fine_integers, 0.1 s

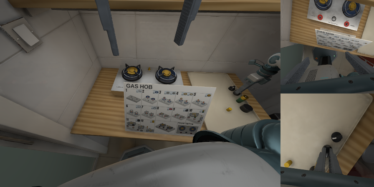R 331 -824 49, 1 -1 -100, 3 -100 1, 11. L 310 -96 495, -1 -1 -100, 0 -100 1, 128. Base. Camera 125 -25 585, 58 -16 -80, -27 -96 0
33097,-82448,4882,31355,433,81,1073,30956,-9567,49494,31364,5,-89,12800,0,0,0

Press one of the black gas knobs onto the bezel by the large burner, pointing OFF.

34574,-77653,7607,31218,3128,81,0,30957,-9515,49501,31360,5,-68,12800,-8,-10,-1
